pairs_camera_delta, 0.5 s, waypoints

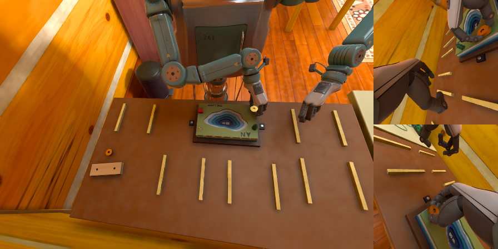R 298 -73 729, 13 45 89, 31 83 -46, 22, tips 12 29 124, 24 65 124, 7 68 125. L 442 -19 607, 16 80 58, 81 -44 39, 28, tips 16 -17 107, 16 -76 107, 6 -43 74. Base. Camera 722, -12 -45 -89

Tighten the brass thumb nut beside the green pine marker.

R: position x=-3 y=+1 z=-1 rotation rx=+3.2 ry=+12.1 rz=+24.8 grip=-16 thumb thumb_x=+8 thumb_y=+20 thumb_z=-6 index index_x=-1 index_y=-8 index_z=-2 middle middle_x=-1 middle_y=-13 middle_z=-5 | L: position x=-1 y=+0 z=+0 rotation rx=+0.1 ry=+0.0 rz=-0.1 grip=+1 thumb thumb_x=-1 thumb_y=+0 thumb_z=+0 index index_x=+0 index_y=+0 index_z=+0 middle middle_x=+0 middle_y=+0 middle_z=+0 | base forward=+0 left=+0 turn_left=+0.0
